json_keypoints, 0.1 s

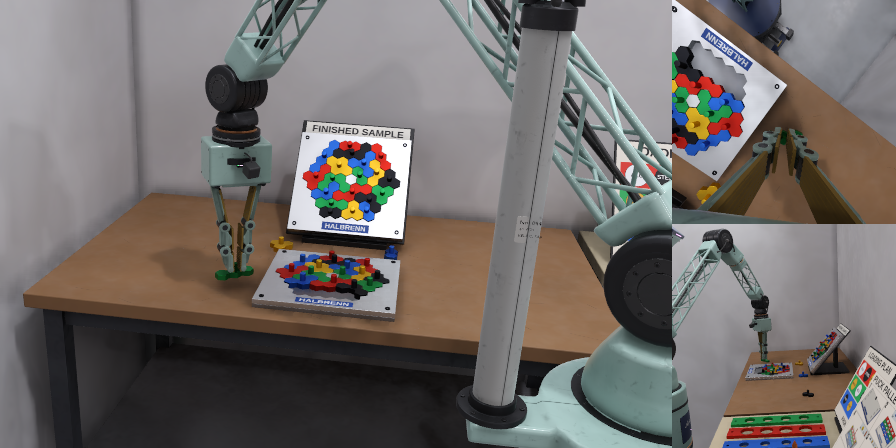R 452 663 60, 0 0 -100, -47 88 0, 11. Base. Camera -825 350 609, 94 9 -34, 11 -99 5
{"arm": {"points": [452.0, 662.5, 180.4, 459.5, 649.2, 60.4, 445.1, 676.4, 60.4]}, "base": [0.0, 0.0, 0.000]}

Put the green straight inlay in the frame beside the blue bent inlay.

{"arm": {"points": [450.0, 648.2, 203.9, 454.4, 639.2, 83.9, 446.2, 657.6, 84.0]}, "base": [0.1, 0.0, 0.000]}
